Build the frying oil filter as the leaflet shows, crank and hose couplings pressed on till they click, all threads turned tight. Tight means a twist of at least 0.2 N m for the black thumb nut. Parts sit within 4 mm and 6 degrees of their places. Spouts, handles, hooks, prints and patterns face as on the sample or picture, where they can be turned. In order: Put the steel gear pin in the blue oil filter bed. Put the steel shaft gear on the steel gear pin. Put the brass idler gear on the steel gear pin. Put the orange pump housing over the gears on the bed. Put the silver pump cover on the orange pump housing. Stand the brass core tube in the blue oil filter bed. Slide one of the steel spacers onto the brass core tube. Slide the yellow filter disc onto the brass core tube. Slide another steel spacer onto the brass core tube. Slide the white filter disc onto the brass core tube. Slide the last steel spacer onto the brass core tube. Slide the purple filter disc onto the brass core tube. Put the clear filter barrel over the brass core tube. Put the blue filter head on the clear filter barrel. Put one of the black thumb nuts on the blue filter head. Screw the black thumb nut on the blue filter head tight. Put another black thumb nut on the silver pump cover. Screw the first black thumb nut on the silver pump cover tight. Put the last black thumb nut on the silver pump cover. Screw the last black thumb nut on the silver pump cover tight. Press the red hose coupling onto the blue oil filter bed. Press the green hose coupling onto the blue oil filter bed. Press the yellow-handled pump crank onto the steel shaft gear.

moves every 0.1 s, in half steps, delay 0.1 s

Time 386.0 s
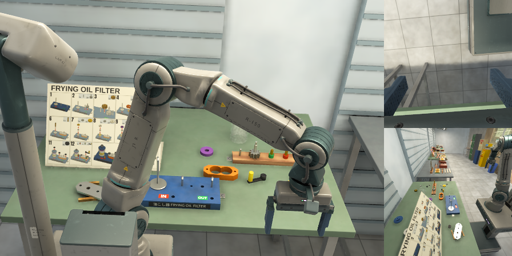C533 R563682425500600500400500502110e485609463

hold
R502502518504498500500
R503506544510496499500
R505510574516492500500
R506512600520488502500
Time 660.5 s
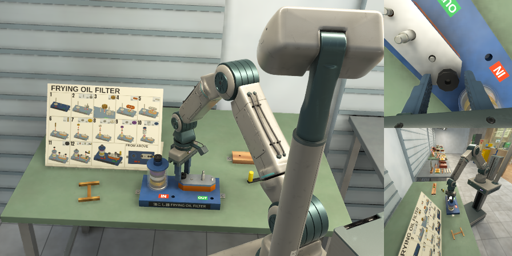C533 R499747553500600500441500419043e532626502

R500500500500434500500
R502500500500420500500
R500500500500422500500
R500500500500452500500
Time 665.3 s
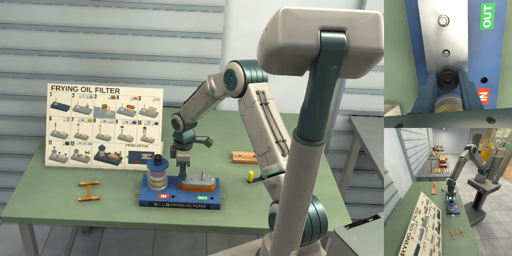C533 R499747553500600500500500400027e538626506

R500500500500506500500
R500500500500534500492
R500500500500564500500
R500500500500580500500
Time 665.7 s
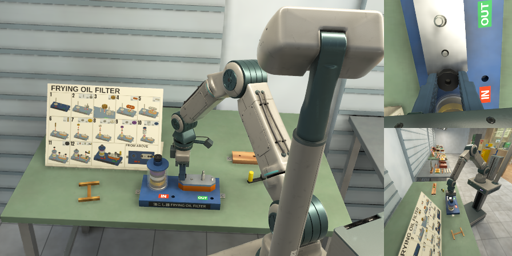C533 R499747553500600500482500402027e536626505

R500498500500578500500
R500498500500548498500
hold
R500498500500502500500
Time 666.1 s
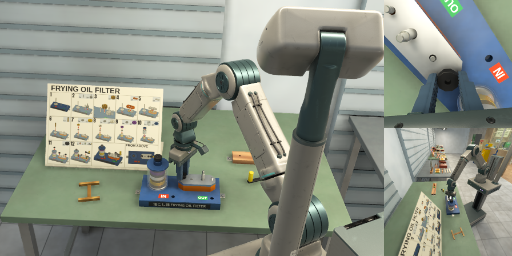C533 R499748553500600500441499419027e533626503

hold
hold
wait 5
R500496500500500500516
hold
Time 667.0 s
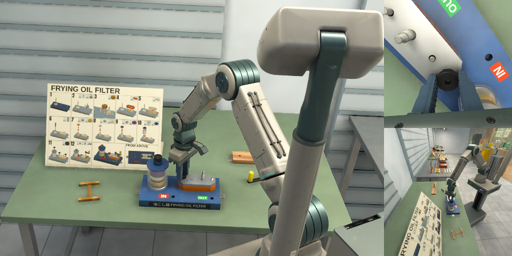C533 R499747553499600500441499419039e533626502

hold
hold
R500502500500480500500
R500502500500448500500
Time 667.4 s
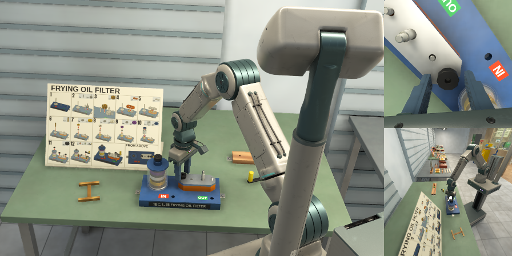C533 R499747553500600500446499416043e533626503

R500500500500426500500
R502500500500418500500
R500500498500436500500
R500500500500470500500
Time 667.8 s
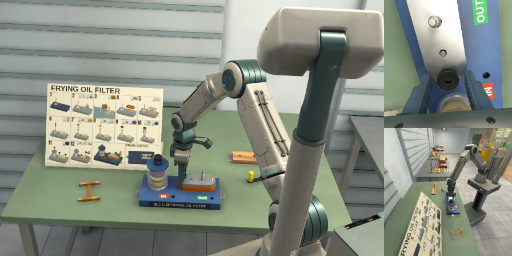C533 R499747553500600500497500400043e538626505

R500500500500492500500
hold
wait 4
R500502500
hold
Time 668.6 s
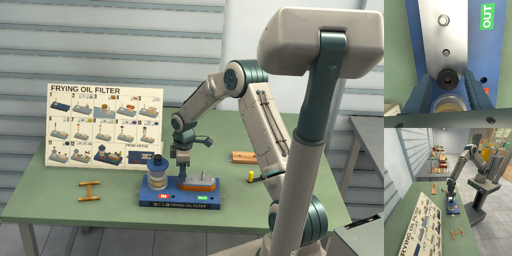C533 R499747553500600500500500400043e538626506

hold
hold
R500500500500500500477
hold
hold
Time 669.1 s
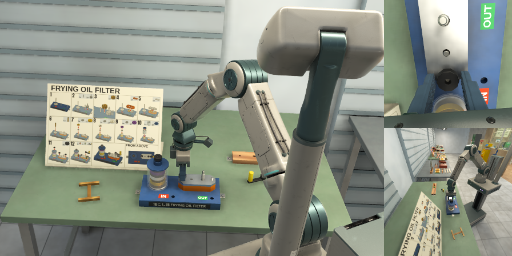C533 R499747553500600500500500400027e538627506

hold
R500500500500520500500
R500500500500552500492
R500498500500574500500
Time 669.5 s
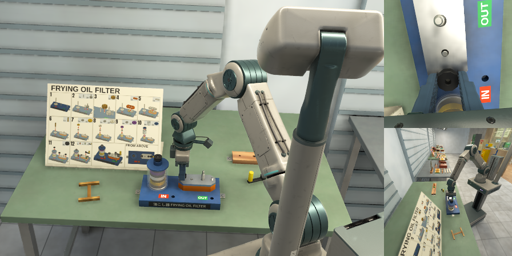C533 R499748553500600500482500402027e537626505

R500498500500582500500
R500498500500564500500
R500498500500530500500
hold
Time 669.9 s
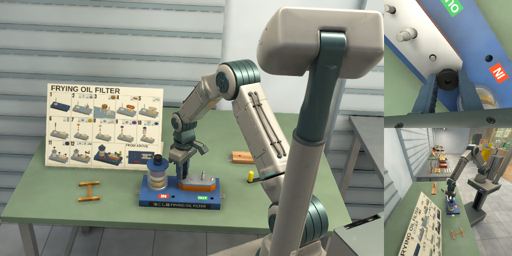C533 R499748553500600500441499419027e533626503

hold
hold
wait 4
R500496500500500500516
hold
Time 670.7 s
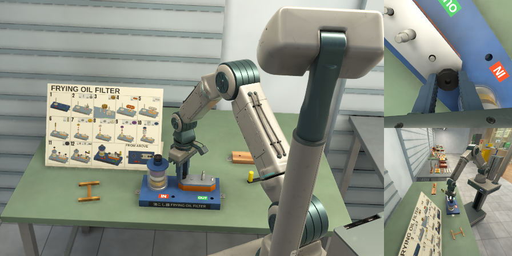C533 R499747553500600500442499419042e533626503

hold
hold
R500502500500482500500
R500502498500448500500
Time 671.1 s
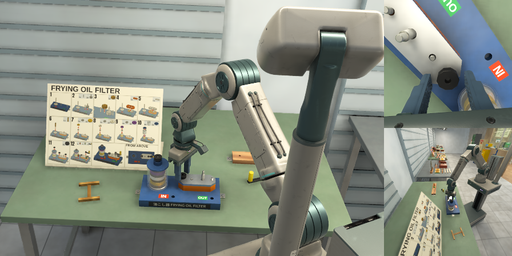C533 R499747553500600500443499418043e533626503

R502500498500424500500
R502500500500418500500
R500500500500436500500
R500500500500470500500
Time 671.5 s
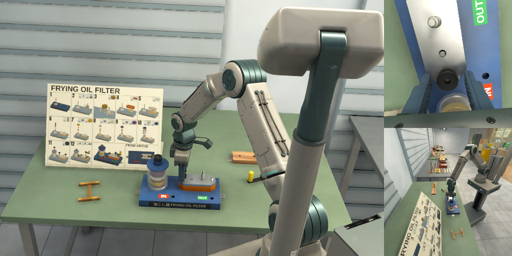C533 R499747553500600500493500400043e537626505

R500500500
hold
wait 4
R500502500
hold
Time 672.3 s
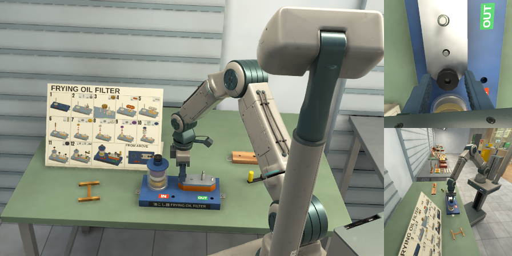C533 R499747553500600500500500400043e538626506

hold
hold
R500498500500500500477
hold
R500500500
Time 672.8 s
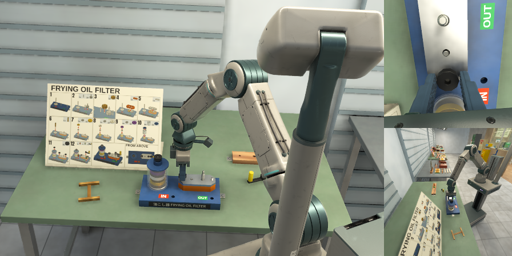C533 R499747553500600500500500400027e538627506

hold
R500500500500518500500
R500500500500552500492
R500500500500576500500
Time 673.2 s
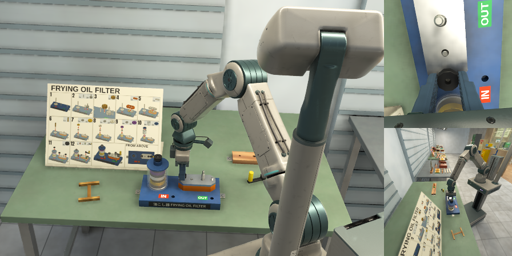C533 R499747553500600500482500402027e537626505

R500500500500582500500
R500500500502564500500
R500500500502530500500
hold
